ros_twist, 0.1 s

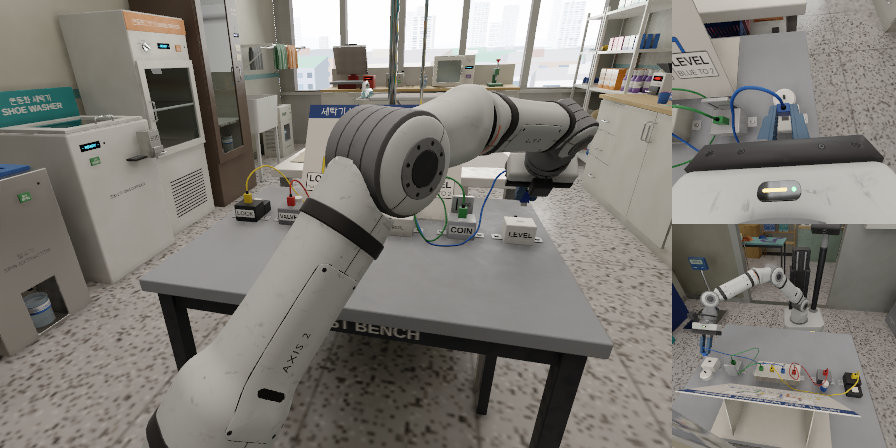R 657 -486 111, 69 -10 -71, -13 -99 2, 17. Camera -117 -192 373, 91 13 -40, 12 -99 -3

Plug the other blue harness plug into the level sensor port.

twist: {linear: {x: 0.000, y: 0.002, z: -0.009}, angular: {x: 0.01, y: -0.01, z: -0.05}}
gripper: {position: 0.000}
